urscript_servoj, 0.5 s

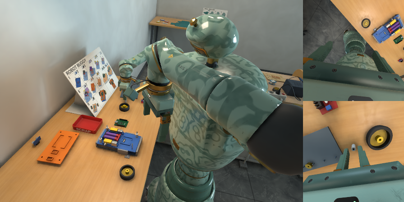R joints 101 111 -117 124 -129 83 22, 255 -494 42, 0 0 -100, 49 87 0, 24. L joints 142 33 -98 121 162 -104 117, 333 102 350, 0 0 -100, 0 -100 0, 110. Torso joints 293. Base. Camera 526 478 728, -35 -74 -57, -93 37 9
servoj([1.7679, 1.9352, -2.0405, 2.1713, -2.2577, 1.4553, 0.3839]) # right
rq_move(198) # right
servoj([2.4837, 0.5759, -1.7081, 2.1157, 2.8263, -1.8176, 2.0424]) # left
rq_move(0) # left
set_torso([0.293])
set_base([0.000, 0.000, 0.0000])

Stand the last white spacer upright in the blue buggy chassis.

servoj([1.7918, 1.9219, -2.1019, 2.1540, -2.2689, 1.4130, 0.4072]) # right
servoj([2.4890, 0.5760, -1.7066, 2.1140, 2.8325, -1.8211, 2.0431]) # left
set_torso([0.292])
